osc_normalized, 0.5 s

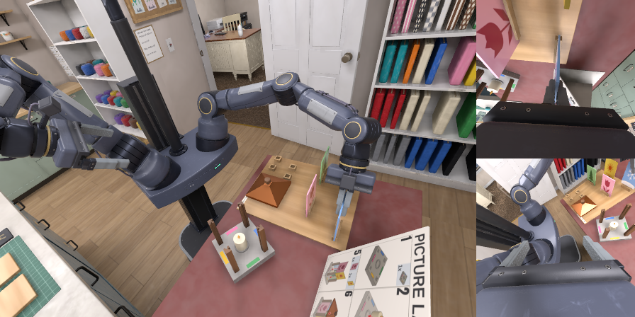R 256 -239 402, -10 74 -66, 94 -15 -31, 110. L 692 113 127, 12 -48 -87, 97 25 0, 3. Base. Camera 815 -277 663, -63 45 -63, 69 70 -18

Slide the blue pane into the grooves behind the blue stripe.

[0.000, 0.000, 0.000, 0.000, 0.000, 0.000, -1.00, -0.112, -0.121, 0.533, 0.000, 0.000, 0.382, 0.99, 0.000, 0.000, 0.000]
